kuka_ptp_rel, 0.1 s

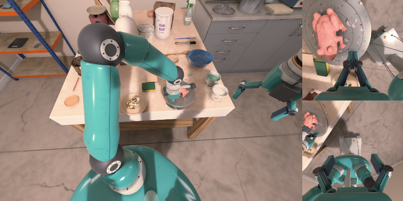R joints -33 25 70 -17 96 33, 447 -62 357, 0 0 -100, 0 -100 0, 96. L joints -5 23 119 -38 35 -10, 468 202 95, 18 0 -98, -68 -72 -13, 0. Torso joints 506. Camera 111 46 669, 40 36 -84, 66 -75 0

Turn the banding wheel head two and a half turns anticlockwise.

R: PTP_REL {A1 0.00, A2 0.03, A3 -0.07, A4 0.00, A5 0.04, A6 -0.01}
L: PTP_REL {A1 -0.02, A2 0.07, A3 -0.05, A4 -0.01, A5 -0.01, A6 0.03}
